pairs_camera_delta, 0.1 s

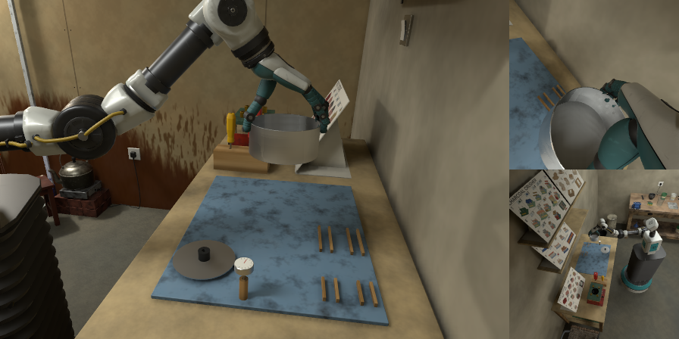R 54 -78 660, -3 91 40, 98 -7 21, 96, tips 15 -22 117, 21 119 115, 4 116 120, -12 113 118, -28 110 98. Base. Camera 505, 3 -92 -40

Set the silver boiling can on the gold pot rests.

position x=+2 y=-1 z=+5 rotation rx=-0.4 ry=-0.1 rz=+0.3 thumb thumb_x=-2 thumb_y=+12 thumb_z=+4 index index_x=-1 index_y=-7 index_z=+3 middle middle_x=+1 middle_y=-11 middle_z=+2 ring ring_x=+1 ring_y=-3 ring_z=+1 | base forward=+16 left=+15 turn_left=+3.9
